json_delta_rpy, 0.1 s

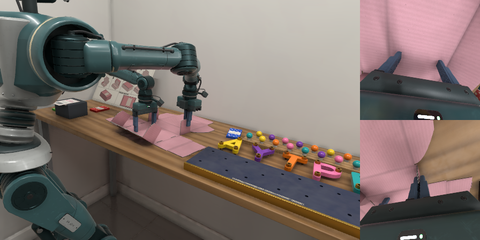R 578 -153 51, 0 1 -100, 0 -100 -1, 3. L 451 -2 15, 0 0 -100, -100 0 0, 92. Base. Camera -203 -842 408, 69 65 -31, 70 -71 7

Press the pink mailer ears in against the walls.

{"right": {"position": {"x": -7.2, "y": -0.1, "z": 5.0}, "rotation": {"roll": 0.2, "pitch": -0.1, "yaw": 0.4}, "grip": 0.00}, "left": {"grip": 0.84}}
